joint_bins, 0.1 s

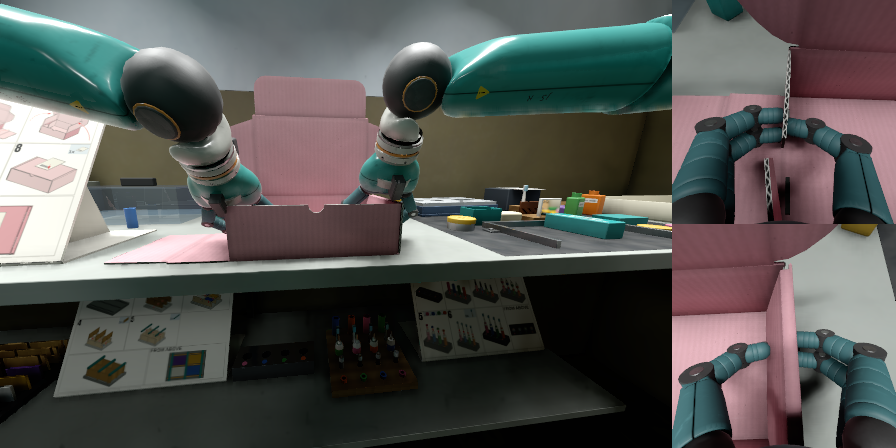R joints 106 55 -71 114 -130 81 -12, 598 -74 28, 60 6 -79, 12 -99 1, 20, tips 0 -22 130, 12 15 129, -12 15 129. L joints 110 67 -85 129 -145 84 12, 575 159 28, 76 8 -65, 10 -99 0, 0, tips 0 8 129, 12 -7 130, -12 -7 130. Torso joints 337. Base. Head 0 12. Camera 182 0 112, 98 0 -20, 0 -100 0

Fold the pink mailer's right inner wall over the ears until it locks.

128 128 128 128 129 127 128 10 128 127 129 128 128 128 128 128 128 128 128 128 128 128 128 128 0 128 128 128 128 128 128 128 128 128 128 128 128 128 128 128
